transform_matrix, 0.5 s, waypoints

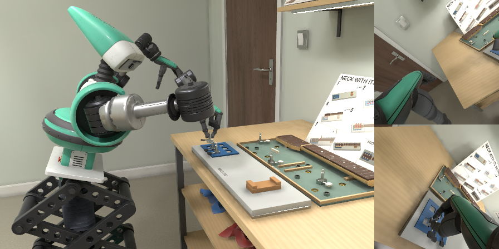R 475 -90 74, -14 -21 -97, 99 -6 -13, 0, tips 15 37 124, 16 56 125, 7 45 63, -10 42 56, -22 41 51. L 403 230 224, 0 0 -100, -100 0 0, 96, tips 15 12 123, 21 -106 124, 4 -106 125, -13 -107 122, -28 -104 102. Base. Camera 88 -1277 432, 24 94 -25, 97 -26 -5
right matrix: 0.031 0.989 -0.143 0.475 0.975 -0.062 -0.213 -0.090 -0.220 -0.132 -0.967 0.074; gripper: 0.000; thumb: 0.015 0.037 0.124; index: 0.016 0.056 0.125; middle: 0.007 0.045 0.063; ring: -0.010 0.042 0.056; little: -0.022 0.041 0.051
left matrix: 0.002 -1.000 0.001 0.403 -1.000 -0.002 0.003 0.230 -0.003 -0.001 -1.000 0.224; gripper: 0.096; thumb: 0.015 0.012 0.123; index: 0.021 -0.106 0.124; middle: 0.004 -0.106 0.125; ring: -0.013 -0.107 0.122; little: -0.028 -0.104 0.102
base: 0.000 0.000 0.000

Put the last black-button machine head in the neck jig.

right matrix: 0.013 0.990 -0.143 0.475 0.978 -0.043 -0.205 -0.090 -0.209 -0.137 -0.968 0.061; thumb: 0.015 0.045 0.122; index: 0.017 0.049 0.123; ring: -0.010 0.043 0.055; little: -0.021 0.041 0.051
left matrix: 0.002 -1.000 0.000 0.403 -1.000 -0.002 0.003 0.230 -0.003 0.000 -1.000 0.224
